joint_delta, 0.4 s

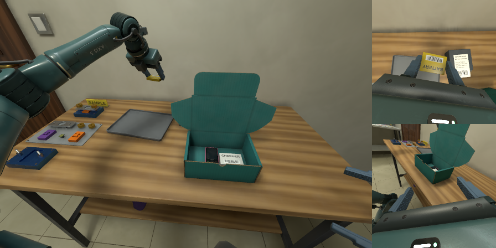R joints -33 45 44 137 -63 60 -72, 326 -248 130, 52 82 -25, 82 -40 40, 110. L joints 100 40 -77 67 -102 77 19, 674 283 223, 58 -7 -81, -14 -99 -1, 59. Torso joints 265. Base. Camera 115 20 410, 79 19 -58, 23 -97 0

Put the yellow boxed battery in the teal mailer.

R500499499500499500498500 L573488505505540569487497 T501
